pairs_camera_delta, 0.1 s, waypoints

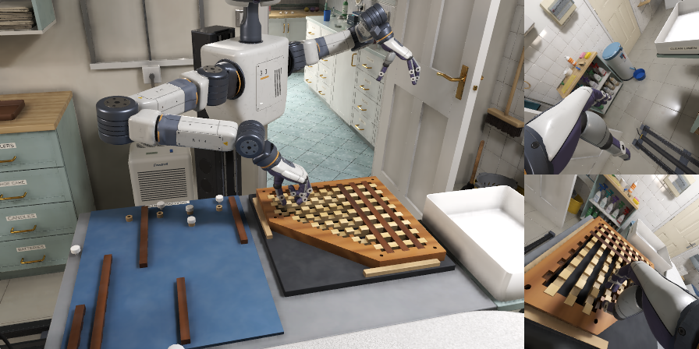R 77 67 1154, 3 88 47, 98 -12 17, 23, tips 15 28 124, 24 66 125, 7 66 125, -10 40 66, -22 39 60. L 462 -327 1489, 0 88 47, -95 -15 27, 96, tips 15 12 123, 21 -106 124, 4 -106 125, -13 -107 122, -28 -104 102. Base. Camera 700, 1 -88 -48

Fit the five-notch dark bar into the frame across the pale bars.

R: position x=-84 y=+0 z=+1 rotation rx=+0.8 ry=+1.0 rz=-1.4 grip=-1 thumb thumb_x=+0 thumb_y=+0 thumb_z=+0 index index_x=+1 index_y=+0 index_z=+0 middle middle_x=+0 middle_y=+0 middle_z=+0 ring ring_x=+0 ring_y=+0 ring_z=-2 little little_x=+0 little_y=+0 little_z=+0 | L: position x=+0 y=+0 z=+0 rotation rx=+0.1 ry=+0.0 rz=+0.0 | base forward=+0 left=+0 turn_left=+0.0
